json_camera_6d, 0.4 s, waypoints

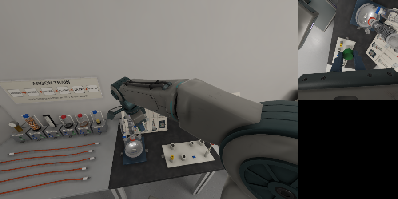R -42 133 489, 22 76 62, -51 -45 74, 26. Base. Camera 763, 0 -85 -53
{"arm": {"position": [-0.042, 0.133, 0.489], "rotation": [-0.833, 0.473, -0.285, -0.507, -0.450, 0.735], "gripper": 0.026}, "base": [0.000, 0.000, 0.000]}

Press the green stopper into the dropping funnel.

{"arm": {"position": [-0.124, 0.076, 0.485], "rotation": [-0.831, 0.479, -0.282, -0.507, -0.446, 0.738], "gripper": 0.000}, "base": [0.000, 0.000, 0.000]}
